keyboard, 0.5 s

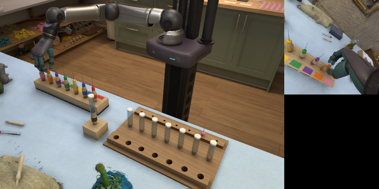R -430 536 947, 0 100 0, -51 0 -86, 17, tips 15 30 125, 24 62 125, 6 63 125, -10 41 64, -22 40 57. Base. Camera 666, 1 58 81, 100 -1 0

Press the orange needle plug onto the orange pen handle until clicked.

> x17 thumb -1 10 0 index 0 -8 0 middle 0 -10 0 ring 0 0 2 little 0 -1 2
